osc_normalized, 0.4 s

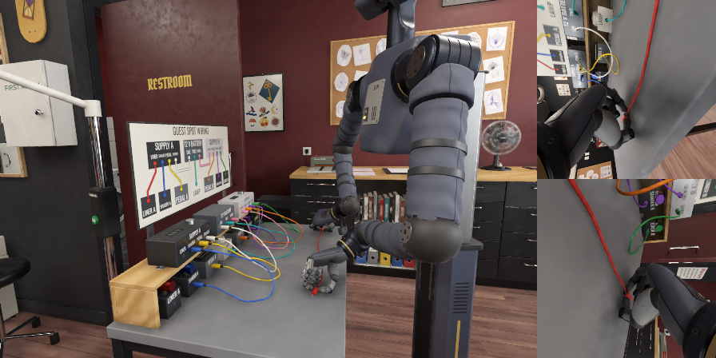R 180 -405 1, -13 -64 -75, 96 -28 7, 5, tips 16 32 106, 18 62 108, 6 44 74, -10 40 66, -22 39 59. L 297 89 1, 35 55 -75, -88 46 -7, 5, tips 16 -33 106, 18 -62 108, 6 -43 74, -10 -40 66, -21 -39 59. Base. Camera 420 817 435, -1 -99 -16, -100 1 -3

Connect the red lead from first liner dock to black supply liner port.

[0.000, 0.000, 0.000, 0.000, 0.000, 0.000, 1.00, -0.004, 0.006, 0.004, -0.001, -0.009, 0.001, 0.000, 0.000, 0.000, 0.000, 0.000, 0.000, 0.000, 0.000, 0.000, 0.000, 0.002, -0.003, 0.000, 0.000, 0.000, 1.00, 0.000, 0.000, 0.000, 0.001, 0.009, 0.001, 0.000, 0.000, 0.000, 0.000, 0.000, 0.000, 0.000, 0.000, 0.000, 0.000, 0.000, 0.000]
